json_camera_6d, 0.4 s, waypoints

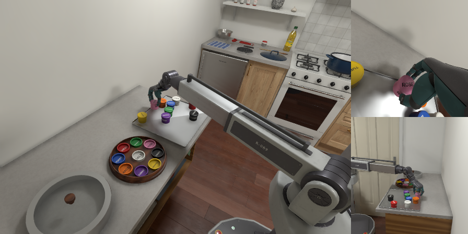R -128 -95 1175, -8 80 60, -67 -49 56, 47, tips 15 14 122, 24 76 123, 6 76 123, -8 29 71, -16 30 61. Camera 1565, 9 -80 -60
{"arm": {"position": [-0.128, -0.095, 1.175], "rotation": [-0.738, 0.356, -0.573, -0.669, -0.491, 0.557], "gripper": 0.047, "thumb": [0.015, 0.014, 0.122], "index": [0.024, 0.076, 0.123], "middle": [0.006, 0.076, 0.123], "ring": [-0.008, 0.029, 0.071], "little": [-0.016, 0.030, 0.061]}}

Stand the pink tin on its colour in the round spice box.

{"arm": {"position": [-0.123, -0.077, 1.091], "rotation": [-0.738, 0.356, -0.573, -0.669, -0.490, 0.558], "gripper": 0.032, "thumb": [0.017, 0.040, 0.115], "index": [0.023, 0.064, 0.121], "middle": [0.005, 0.060, 0.119], "ring": [-0.008, 0.028, 0.065], "little": [-0.016, 0.031, 0.058]}}
